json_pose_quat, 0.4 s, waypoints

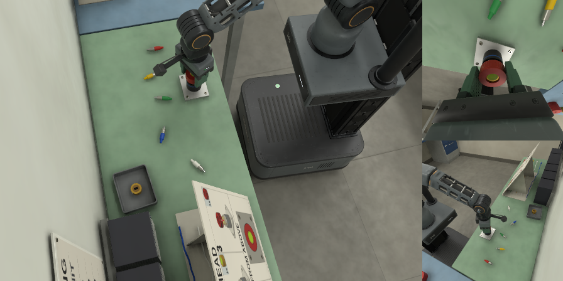R 529 134 71, 0 0 -100, 53 -85 0, 46. Camera 628 717 1009, -11 -37 -92, -99 16 5
{"arm": {"position": [0.529, 0.134, 0.071], "rotation": [0.000, -0.962, -0.274, 0.001], "gripper": 0.046}}

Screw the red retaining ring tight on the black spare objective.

{"arm": {"rotation": [0.001, -0.977, -0.215, 0.001], "gripper": 0.061}}
